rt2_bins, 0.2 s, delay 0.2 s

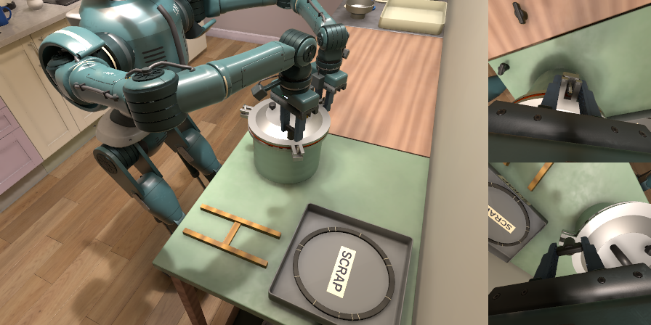R 486 -46 990, 0 -1 -100, -87 50 -1, 38. L 501 192 918, -1 1 -100, 87 -50 -1, 29. Base. Camera 671 -633 1486, -34 63 -70, 90 44 -5

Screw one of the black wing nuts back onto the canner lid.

0 129 128 128 128 128 127 189 128 128 128 128 128 128 254 128 128 128
